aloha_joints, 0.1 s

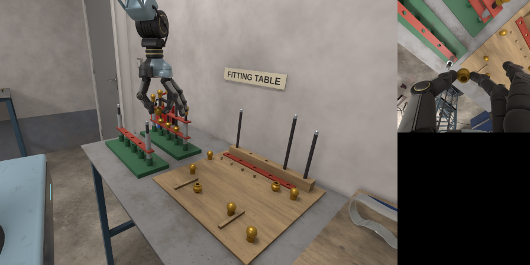R joints -65 28 -23 102 11 52 77, 515 463 260, 3 -3 -100, 77 -64 4, 25, tips 0 -26 175, 30 94 176, 0 23 178, -30 95 176. Torso joints 576. Camera 219 -256 466, 52 78 -36, 84 -54 4
[-1.126, 0.497, -0.409, 1.782, 0.188, 0.903, 1.336, 0.17, 0.000, -0.026, 0.175, 0.030, 0.094, 0.176, 0.000, 0.023, 0.178, -0.030, 0.095, 0.176, 0.576]

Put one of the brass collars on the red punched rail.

[-1.168, 0.556, -0.387, 1.713, 0.201, 0.916, 1.401, 0.07, 0.000, -0.014, 0.172, 0.030, 0.095, 0.175, 0.000, 0.005, 0.172, -0.030, 0.095, 0.176, 0.576]
